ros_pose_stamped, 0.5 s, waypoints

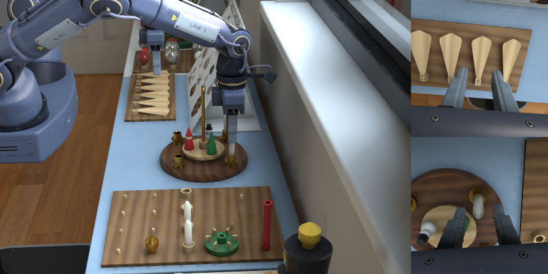R 571 -215 103, 0 0 -100, 0 -100 0, 34. L 394 185 124, 0 0 -100, 0 -100 0, 30. Base. Camera 442 -1519 743, 5 90 -44, 100 -6 -1
right_pose: {position: {x: 0.5709, y: -0.2151, z: 0.1034}, orientation: {x: 1.000, y: -0.001, z: 0.001, w: 0.001}}
right_gripper: {position: 0.0340}
left_pose: {position: {x: 0.3936, y: 0.1852, z: 0.1238}, orientation: {x: -1.000, y: 0.000, z: 0.001, w: 0.000}}
left_gripper: {position: 0.0300}
base: {forward: 0.0000, left: 0.0000, turn_left: 0.000}

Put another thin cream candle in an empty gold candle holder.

right_pose: {position: {x: 0.5277, y: -0.3061, z: 0.1418}, orientation: {x: 1.000, y: -0.001, z: 0.000, w: 0.002}}
left_pose: {position: {x: 0.3935, y: 0.1854, z: 0.1238}, orientation: {x: -1.000, y: 0.000, z: 0.001, w: 0.000}}
base: {forward: 0.0000, left: -0.0002, turn_left: 0.000}
